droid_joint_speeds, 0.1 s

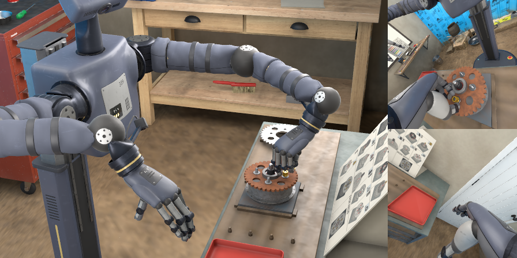R joints 5 108 4 118 -90 57 -147, 469 -396 1105, 0 0 -100, 100 0 0, 96, tips 15 -12 123, 21 106 124, 4 106 125, -13 107 122, -28 104 102. L joints 89 16 -94 47 129 -94 -102, 587 86 971, 0 -1 -100, 69 73 0, 9, tips 15 -30 124, 15 -65 126, 6 -43 73, -10 -40 65, -22 -39 59. Torso joints 693. Base. Camera 939 -1207 1826, -38 79 -48, 91 42 -4

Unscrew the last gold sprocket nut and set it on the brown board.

[-0.01, 0.01, 0.02, 0.01, 0.00, 0.00, 0.02, 0.00, 0.000, 0.000, 0.000, 0.000, 0.000, 0.000, 0.000, 0.000, 0.000, 0.000, 0.000, 0.000, 0.000, 0.000, 0.000, -0.02, -0.55, -0.05, -0.80, -0.33, -0.77, -1.22, 0.91, 0.000, 0.000, 0.000, 0.000, 0.000, 0.000, 0.000, 0.000, 0.000, 0.000, 0.000, 0.000, 0.000, 0.000, 0.000, 0.000, 0.000, 0.000, 0.00]
